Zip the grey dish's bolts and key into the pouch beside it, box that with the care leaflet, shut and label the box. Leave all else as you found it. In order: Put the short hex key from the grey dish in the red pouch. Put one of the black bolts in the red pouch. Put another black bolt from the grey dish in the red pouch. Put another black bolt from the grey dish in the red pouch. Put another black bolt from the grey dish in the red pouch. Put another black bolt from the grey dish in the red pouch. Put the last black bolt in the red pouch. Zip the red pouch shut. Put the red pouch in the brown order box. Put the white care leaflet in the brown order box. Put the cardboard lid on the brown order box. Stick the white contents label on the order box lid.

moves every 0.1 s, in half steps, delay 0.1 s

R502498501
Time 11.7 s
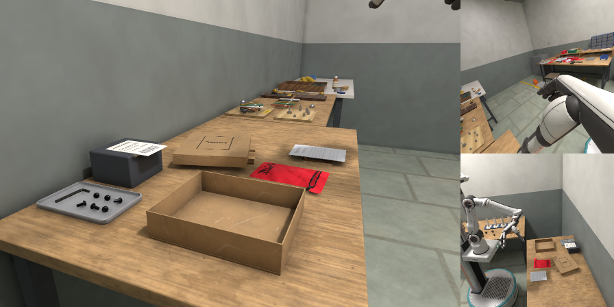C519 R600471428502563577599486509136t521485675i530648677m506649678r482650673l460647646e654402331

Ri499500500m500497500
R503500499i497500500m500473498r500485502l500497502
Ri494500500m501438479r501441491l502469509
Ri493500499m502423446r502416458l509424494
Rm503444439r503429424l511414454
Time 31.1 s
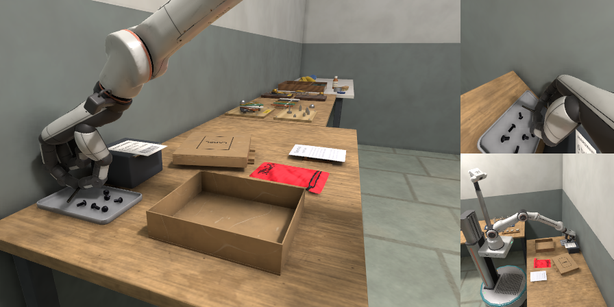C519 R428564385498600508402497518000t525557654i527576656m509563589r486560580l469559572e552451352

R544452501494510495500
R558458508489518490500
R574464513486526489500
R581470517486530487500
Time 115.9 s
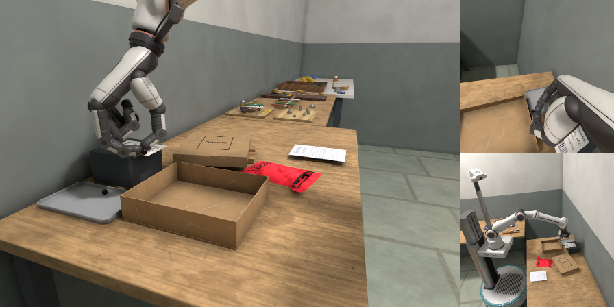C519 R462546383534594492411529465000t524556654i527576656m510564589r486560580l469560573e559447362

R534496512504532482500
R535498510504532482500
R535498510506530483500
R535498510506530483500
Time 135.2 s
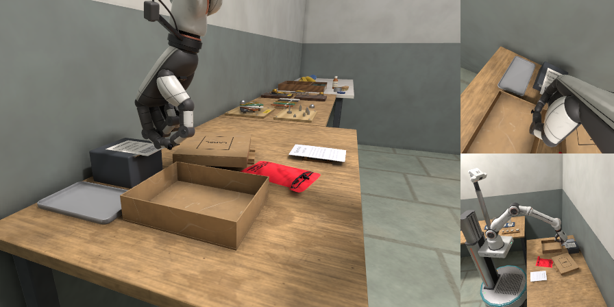C519 R476547393528590468425542551000t525556654i526576657m509564589r486560580l469559572e570430358

R556502513504536487500
R556502513506536487500
R557502512506534487500
R557504512506534487500
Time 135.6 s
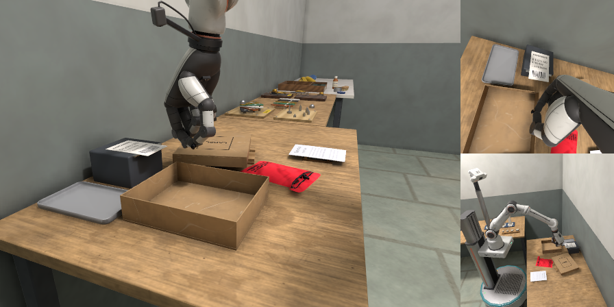C519 R489547395526589463446545571000t525556654i526576657m509564589r486560580l469559572e575425356

R557504512508534488500
R559506511510536489500t500504498i501496497r499501499
R561506512511536490500
R561506512513534491500
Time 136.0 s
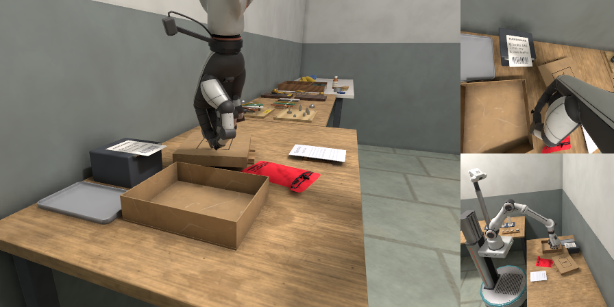C519 R501548397522590462471543585000t525556654i526576656m509564589r486561579l469559572e579420354

R561506512512534493500
R562508510512534493500
R564510511514534494500
R564512511516534494500
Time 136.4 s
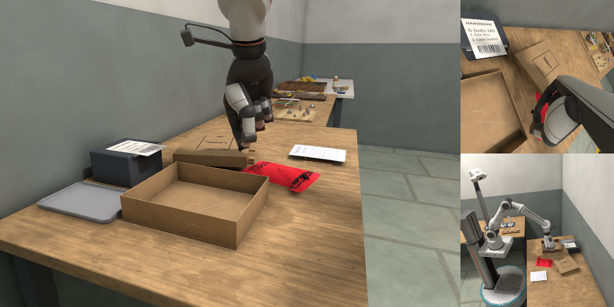C519 R514550400515593466497535594000t525556654i526576656m509564589r485561579l469559572e584417352

R565512509519532493500
R566512510520532494500
R568514511520532496500
R569516509521532499500
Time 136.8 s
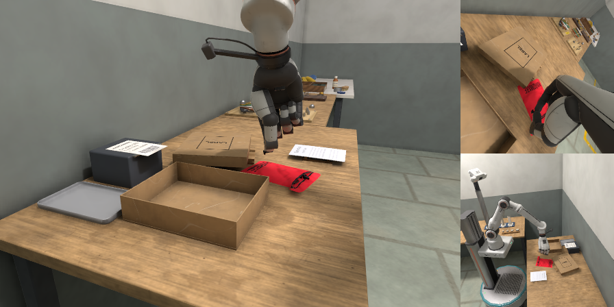C519 R528553403510596476521522595000t525556654i527576656m509564589r485561579l469559572e587414350

R569518509523530498500
R572520508523530498500
R573524509524530501500
R575528510526528501500
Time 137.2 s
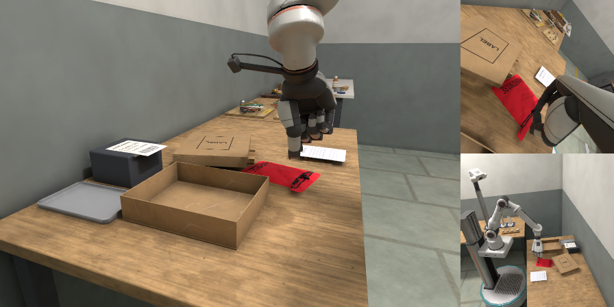C519 R543558405506599491543506590000t525556654i527576656m509564589r485561579l469559572e589412349

R573530509524526501500
R564528506521522499500
R548522505516516499500
R526512501510510498500
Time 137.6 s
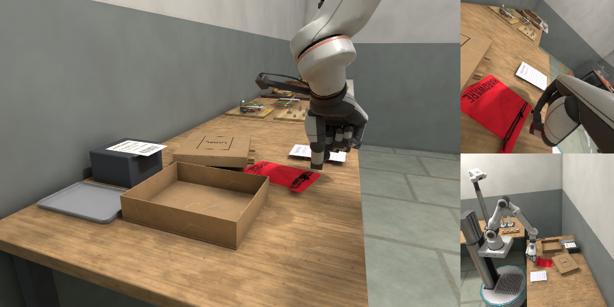C519 R556563408504600505557493582000t525556654i527576656m509564589r485561579l469559572e587414349

R509504500
hold
hold
hold
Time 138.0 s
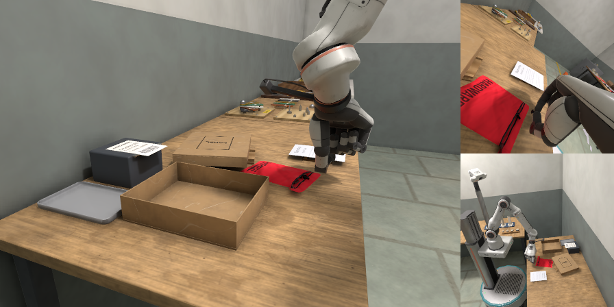C519 R557564408506600507559491581000t525556654i527576656m509564589r485561579l469559572e586414350

hold
hold
R501500498
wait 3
R497518501500502500500
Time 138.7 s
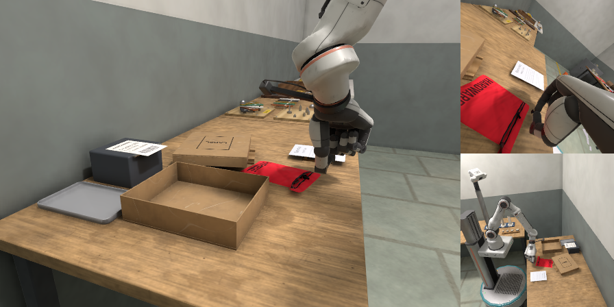C519 R557564408506600507559491581000t525556654i527576656m509564589r485561579l469559572e586415350

R493534501
R490532502502502501500
R491520505
R489508508
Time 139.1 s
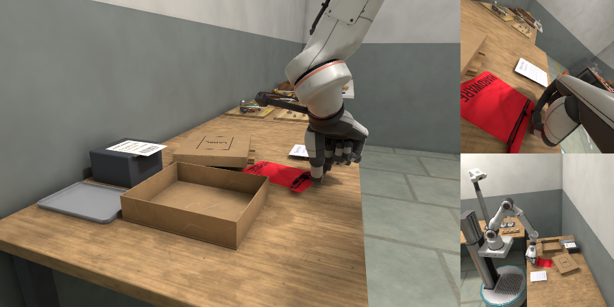C519 R555571408506600507560491580000t524556654i527576656m509564589r485561579l469559572e580419352

R488500512499500502500
R485498513
R486500511
R483498512
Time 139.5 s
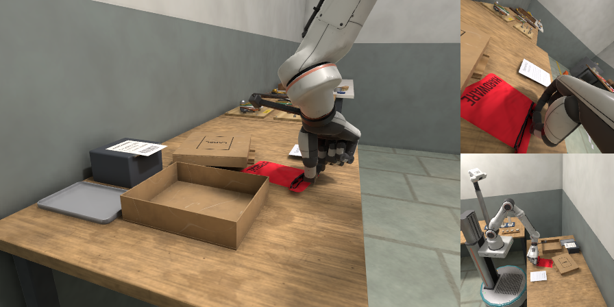C519 R552571411505600507560491580000t524556654i527576656m509564589r485561579l469559572e579420353

R486498511
R492498507500500500500
R499500502
hold
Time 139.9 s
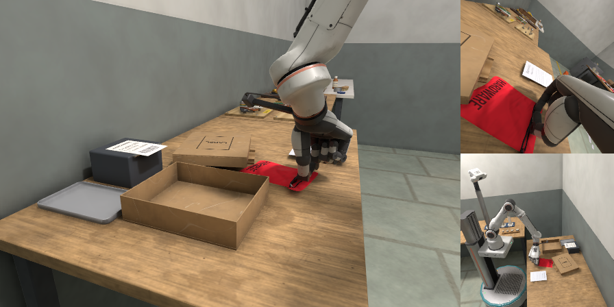C519 R550571413506600507560491579000t524556654i527576656m509564589r485561579l469559572e578421354

hold
Ri501496498
Rt501503499i501498499m500500502r500500502l501499502
Rt500499500i499503500m500497505r500498506l501499504
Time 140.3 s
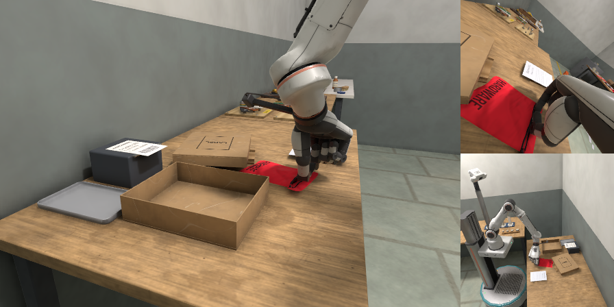C519 R549571413505600507560491580000t524556654i527576656m509564589r486561579l469559572e578421354

Rt500495500i498507500m500498512r500497512l502496508
Rt500493500i498508500m500501510r500498507l501498506
Rm500500509
Rm499500506r500500503l500500502
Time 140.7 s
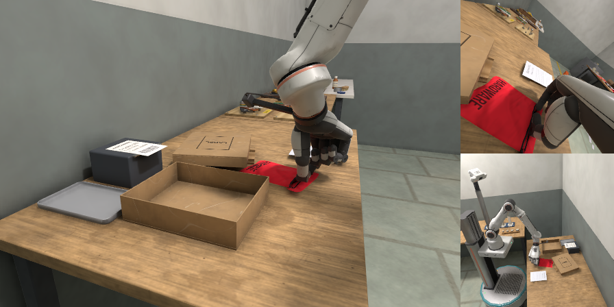C519 R549571413505600507560491580002t524550654i525584656m509562601r486558589l470556580e578421354

Rm499500503l500500502
Rm500501502r500500503l500500502
Rr500500502l500500503
Rm500500501r500499502
R503496499
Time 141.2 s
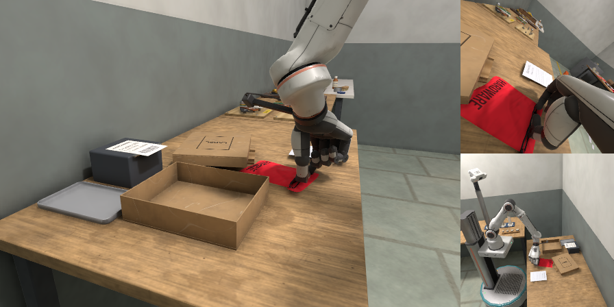C519 R549571413505600507560491580003t524549654i525585656m509562605r486558593l469556583e578421354

R503494499t500501500l501499501
R503494499
hold
hold
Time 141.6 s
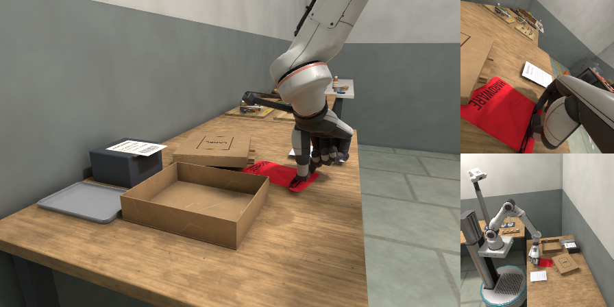C519 R550570413505600507560491580003t524549654i525585656m509562605r486557594l470555585e578421354

R506492496
R514488494
R524492492
R528498493
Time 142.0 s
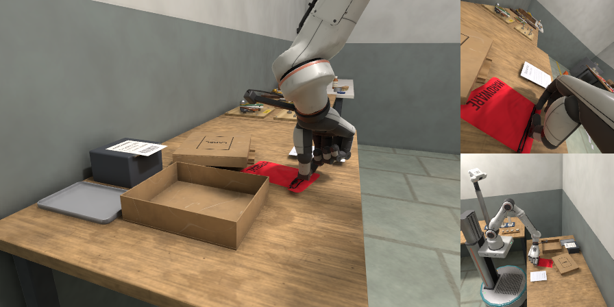C519 R551569412505600507560491580002t524550654i525585656m509562605r486557594l470555585e581419353

R530502497
R526504501
R516502503
hold
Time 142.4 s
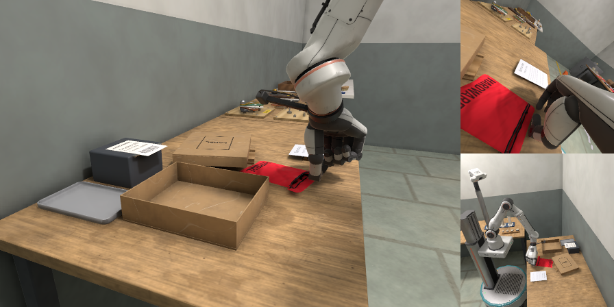C519 R557570411505600507560492580002t524550654i525585656m509562605r486557594l470555585e582418353

hold
hold
R498504504500502500500
R494508508500504500500
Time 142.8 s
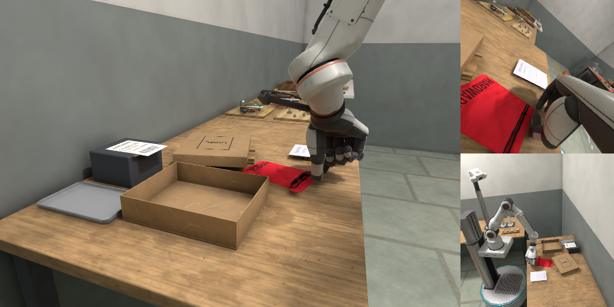C519 R557570412505600507560491579002t524550654i525585656m509562605r486557594l470555585e582419354

R488506512
R485500513i501500500
R485498513i500499500
R488498512
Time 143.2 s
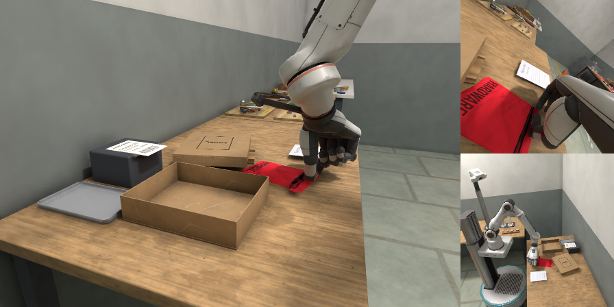C519 R554571414506600507561491578002t524550654i526584656m509562605r486557594l470555585e580421355

R496494505
R504486497
R509474486
R509464482
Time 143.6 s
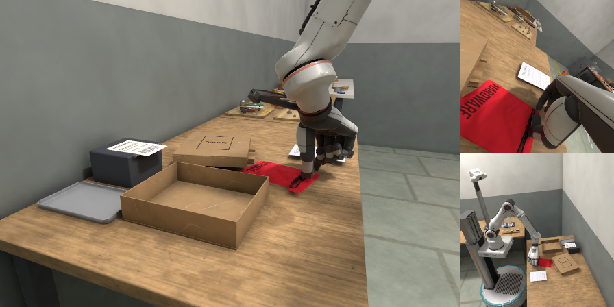C519 R553568414505600507561491578002t524550654i525584657m509562605r486557594l470555585e581419354

R506458478
R505462480
R503476488
hold
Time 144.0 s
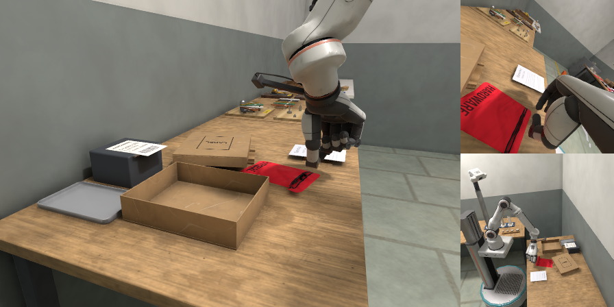C519 R554561410505600507561491579002t524550654i525584657m509562605r486557594l470555585e587414350

hold
hold
R496498494501512503500t500499500i500501500
R490500489503522504500
